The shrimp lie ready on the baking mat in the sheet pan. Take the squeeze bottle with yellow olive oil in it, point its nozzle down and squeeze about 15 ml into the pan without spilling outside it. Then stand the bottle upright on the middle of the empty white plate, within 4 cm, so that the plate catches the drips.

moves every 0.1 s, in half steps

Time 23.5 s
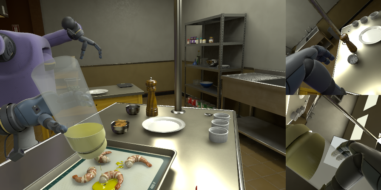C513 R462535355593500463534461586077t517491604i526583607m507583607e375490387 L428512535499600500404499473082t517511604i526408607m507408607e387474604

hold
hold
hold
hold
hold
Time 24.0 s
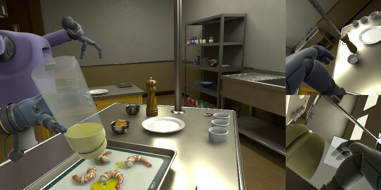C513 R462535355593500463534461586077t517491604i526583607m507583607e375490387 L428512535499600500404499473082t517511604i526408607m507408607e387474604

hold
hold
hold
hold
hold
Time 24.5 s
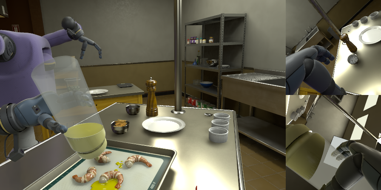C513 R462535355593500463534461586077t517491604i526583607m507583607e375490387 L428512535499600500404499473082t517511604i526408607m507408607e387474604

hold
hold
hold
hold
hold
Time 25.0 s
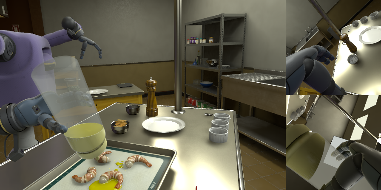C513 R462535355593500463534461586077t517491604i526583607m507583607e375490387 L428512535499600500404499473082t517511604i526408607m507408607e387474604

hold
hold
hold
hold
hold
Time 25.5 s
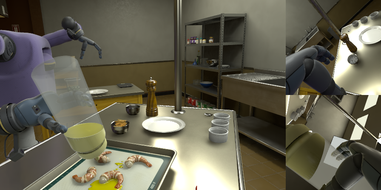C513 R462535355593500463534461586077t517491604i526583607m507583607e375490387 L428512535499600500404499473082t517511604i526408607m507408607e387474604

hold
hold
hold
hold
hold
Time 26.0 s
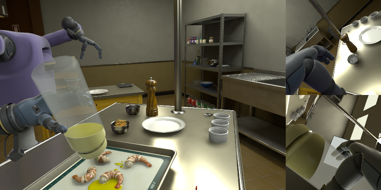C513 R462535355593500463534461586077t517491604i526583607m507583607e375490387 L428512535499600500404499473082t517511604i526408607m507408607e387474604

hold
hold
hold
hold
hold
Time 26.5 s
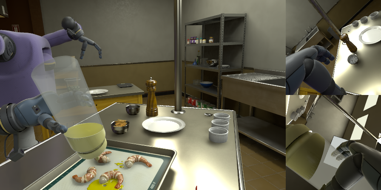C513 R462535355593500463534461586077t517491604i526583607m507583607e375490387 L428512535499600500404499473082t517511604i526408607m507408607e387474604

hold
hold
hold
hold
hold
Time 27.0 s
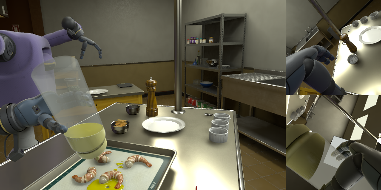C513 R462535355593500463534461586077t517491604i526583607m507583607e375490387 L428512535499600500404499473082t517511604i526408607m507408607e387474604

hold
hold
hold
hold
hold
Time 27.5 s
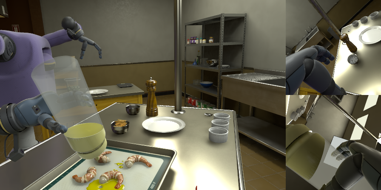C513 R462535355593500463534461586077t517491604i526583607m507583607e375490387 L428512535499600500404499473082t517511604i526408607m507408607e387474604

hold
hold
hold
R496494500504502497500
R495494497512502494500
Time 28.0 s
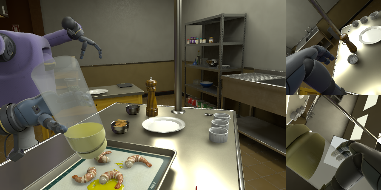C513 R462535355593500463534461586077t517491604i526583607m507583607e375490387 L428512535499600500404499473082t517511604i526408607m507408607e387474604

R494494495522502491500
R493492492528500487500
R493490492531500486500
R493490492534500485500
R493488492536500484500
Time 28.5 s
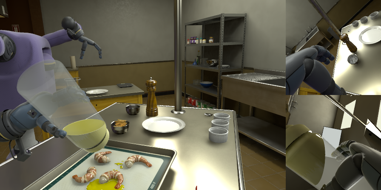C513 R461534352593500462530439574077t517491604i526583607m507583607e375496387 L428512535499600500404499473082t517511604i526408607m507408607e387474604

R493490492536500484500
R493488492535500483500
R492490494534500485500
R494490495536500486500
R495490496536498486500
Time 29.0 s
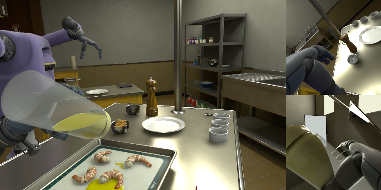C513 R460533349593500463520415549077t516491604i526583607m507583607e375500387 L428512535499600500404499473082t517511604i526408607m507408607e387474604

R497488496536494486500
R497488496536492486500
R499490497536490486500t500507501
R500492496535488488500
R502490496534486489500
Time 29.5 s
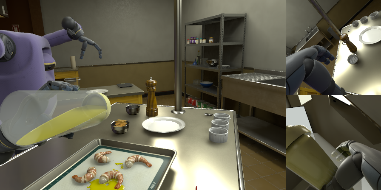C513 R460531348596500471505401516077t516491604i526583607m507583607e375504388 L428512535499600500404499473082t517511604i526408607m507408607e387474604

R503490499534486489500
R505492504533484491500
R506492507532482493500
R510492516531482495500
R516494527531480495500
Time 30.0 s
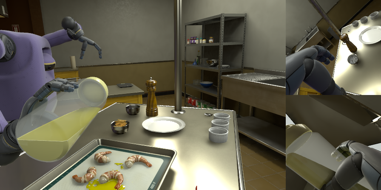C513 R463530349599501486499401485077t517491604i526583607m507583607e375506388 L428512535499600500404499473082t517511604i526408607m507408607e387474604

R522494542530478497500
R527494550529478499500
R529494560529478499500
R531496570529478500500
R534498578528476502500
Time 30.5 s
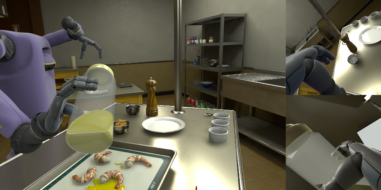C513 R471531364600500507503410457077t518491604i526583607m507583607e376505388 L428512535499600500404499473082t517511604i526408607m507408607e387474604

R536498583530476503500
R538500589529476505500
R539502596526476506500
R540502599525476508500
R540502599525476508500
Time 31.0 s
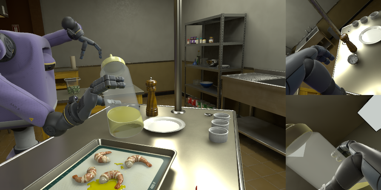C513 R482532388596501529520425437077t518491604i526583607m507583607e378508389 L428512535499600500404499473082t517511604i526408607m507408607e387474604

R539504600525476508500
R539504600524478509500e521534517
R538506598522478510500e526532519
R538506598522478510500
R539510600521478512500
